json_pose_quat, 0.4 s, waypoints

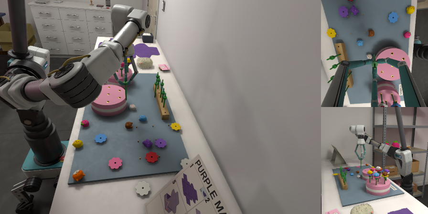R 513 -96 202, 1 0 -100, -82 57 -1, 14, tips 0 -12 198, 12 7 199, -12 7 199. Base. Camera 505 -844 652, 20 76 -62, 98 -17 11
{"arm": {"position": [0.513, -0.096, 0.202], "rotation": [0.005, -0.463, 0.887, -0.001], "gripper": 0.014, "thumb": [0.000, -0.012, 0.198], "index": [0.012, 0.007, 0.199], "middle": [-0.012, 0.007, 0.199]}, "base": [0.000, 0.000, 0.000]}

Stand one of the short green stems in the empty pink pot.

{"arm": {"position": [0.381, -0.062, 0.219], "rotation": [0.001, -0.570, 0.822, 0.004], "gripper": 0.000, "thumb": [0.000, 0.002, 0.193], "index": [-0.007, -0.004, 0.191], "middle": [0.008, -0.004, 0.190]}}
